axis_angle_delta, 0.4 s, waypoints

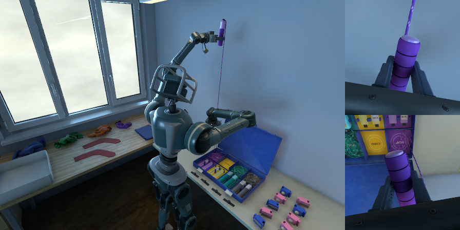R 448 -4 323, 35 6 -93, -19 98 0, 30. L 543 88 1005, 96 -26 -4, 26 97 0, 30. Base. Camera -563 -750 1064, 56 71 -44, 78 -62 -1

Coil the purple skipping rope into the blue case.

right position: -0.4 0.7 -7.3; rotation: -0.15 0.86 -0.48 7.8; gripper: 0.0
left position: -0.1 -0.8 0.0; rotation: -0.85 0.53 0.05 0.5; gripper: 0.0
base: 0.0 0.0 0.0
